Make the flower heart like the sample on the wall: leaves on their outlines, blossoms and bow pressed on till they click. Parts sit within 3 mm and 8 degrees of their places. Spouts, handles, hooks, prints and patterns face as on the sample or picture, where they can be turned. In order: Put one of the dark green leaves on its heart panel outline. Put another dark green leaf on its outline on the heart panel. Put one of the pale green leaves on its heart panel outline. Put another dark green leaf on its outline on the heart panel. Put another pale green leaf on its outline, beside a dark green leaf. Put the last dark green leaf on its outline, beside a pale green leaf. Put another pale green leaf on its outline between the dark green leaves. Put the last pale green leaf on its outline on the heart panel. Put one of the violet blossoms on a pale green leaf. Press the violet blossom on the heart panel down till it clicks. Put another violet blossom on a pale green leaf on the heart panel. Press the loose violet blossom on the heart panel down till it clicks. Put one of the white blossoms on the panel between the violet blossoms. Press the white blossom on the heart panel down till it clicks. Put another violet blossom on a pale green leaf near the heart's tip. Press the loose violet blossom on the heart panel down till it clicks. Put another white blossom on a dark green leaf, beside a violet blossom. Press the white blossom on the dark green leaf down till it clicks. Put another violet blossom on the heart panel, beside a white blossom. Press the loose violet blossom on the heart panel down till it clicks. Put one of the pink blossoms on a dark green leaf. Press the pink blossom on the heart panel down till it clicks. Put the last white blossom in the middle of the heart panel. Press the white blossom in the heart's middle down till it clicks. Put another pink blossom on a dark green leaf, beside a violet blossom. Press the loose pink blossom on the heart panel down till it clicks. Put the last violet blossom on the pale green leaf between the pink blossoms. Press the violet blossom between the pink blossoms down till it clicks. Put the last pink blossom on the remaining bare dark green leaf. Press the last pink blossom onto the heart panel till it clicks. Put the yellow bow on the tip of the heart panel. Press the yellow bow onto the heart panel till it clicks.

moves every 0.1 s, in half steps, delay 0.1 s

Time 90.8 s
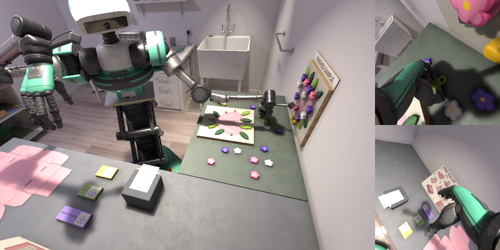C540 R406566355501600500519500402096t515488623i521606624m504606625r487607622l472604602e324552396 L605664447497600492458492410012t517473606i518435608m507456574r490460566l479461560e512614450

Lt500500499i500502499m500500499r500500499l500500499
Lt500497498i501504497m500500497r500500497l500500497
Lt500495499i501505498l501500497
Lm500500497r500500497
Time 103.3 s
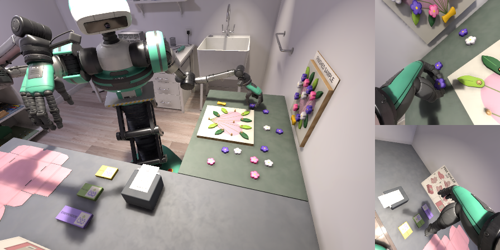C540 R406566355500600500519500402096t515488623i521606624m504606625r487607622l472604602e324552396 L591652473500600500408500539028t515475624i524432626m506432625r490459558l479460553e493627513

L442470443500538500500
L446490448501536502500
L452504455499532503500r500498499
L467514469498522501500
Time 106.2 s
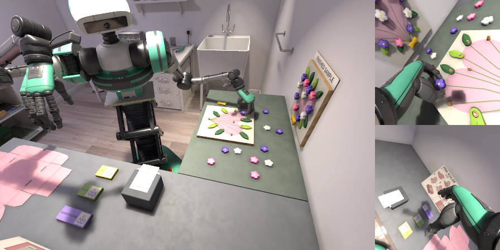C540 R406566355501600500519500402096t515488623i521606624m504606625r487607622l472604602e324552396 L574653456500600500431500572030t516477625i524432626m506432625r490457556l478459551e489628515

L498498501t500502500i500497500m500497500
L498484501t500503500i500497500m500497500
L499468503t499496500i499505500m500504500r500503510l501502509
L499472503t499490500i499511500m500510500
L499484503t500487500i500514500m500512500
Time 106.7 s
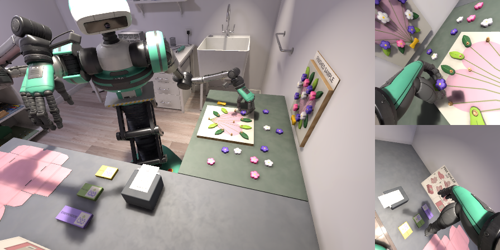C540 R406566355501600500519500402096t515488623i521606624m504606625r487607622l472604602e324552396 L573650457500600500431500572036t515479625i524428626m506428626r490458557l478459552e489628516

L500494500t500489500i500507500
Lt500496500i500505500m500506500
Lt500498500m500501500
Lt500496499i499505499m500503499l500500499
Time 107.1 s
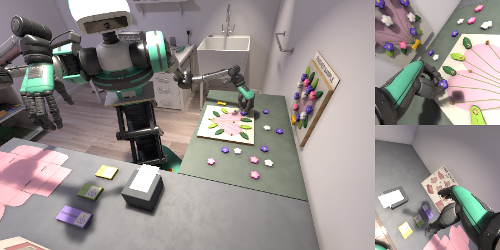C540 R406566355501600500519500402096t515488623i521606624m504606625r487607622l472604602e324552396 L573648457500600500431500572011t515466625i524440626m506440626r490460566l479461560e490627516

L500502500t500498500i500501500m500501500l500501500
L500504500
L500504500i500499500
L500504500
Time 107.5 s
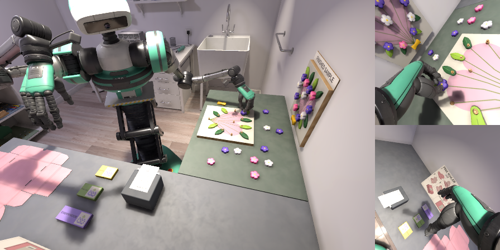C540 R406566355501600500519500402096t515488623i521606624m504606625r487607622l472604602e324552396 L573649457500600500431500572006t515464624i523443626m506442626r490460566l479461559e490628516

L500510500l500499500
L498516501
L498516501
L498518501
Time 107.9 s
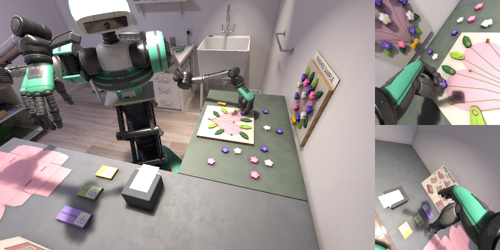C540 R406566355501600500519500402096t515488623i521606624m504606625r487607622l472604602e324552396 L573650457500600500431500572007t515464625i523443625m506443625r490460566l479461560e489628516

L500518500i501499500
Lt500499500
hold
hold
L501506502t500505499i500493500m500493500
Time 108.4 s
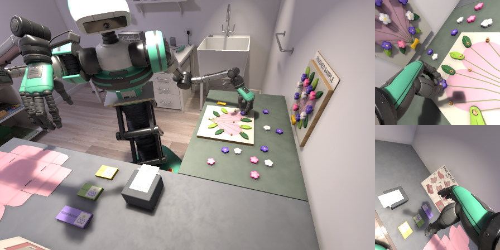C540 R405566355501600500519500402096t515488623i521606624m504606625r487607622l472604602e324552396 L573651457500600500431501572006t515464625i524443625m506443625r490460566l478461560e489628516

L501496502t500507499i500491500m500492500
L500488500t500508499i500491500m500491500
L500482500t500504500i500496500m500496500
L500478500i500501500m500501500
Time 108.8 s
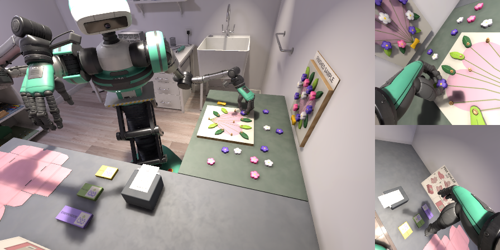C540 R406566355500600500519500402096t515488623i521606624m504606625r487607622l472604602e324552396 L573650457500600500431500572019t515470624i524435625m506436625r490460566l478461560e489628516

L500476500t500499501
L500482500
L500490500i500501500
L500494500
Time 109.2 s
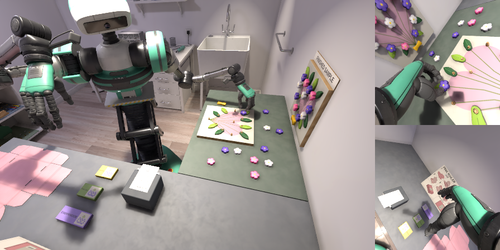C540 R406566355501600500519500402096t515488623i521606624m504606625r487607622l472604602e324552396 L573646457500600500431500572019t515470624i524436625m506436625r490460566l478461560e491627516

hold
hold
hold
Lt500501500i500498501m500501500
Lt500510502i499488503m499507496
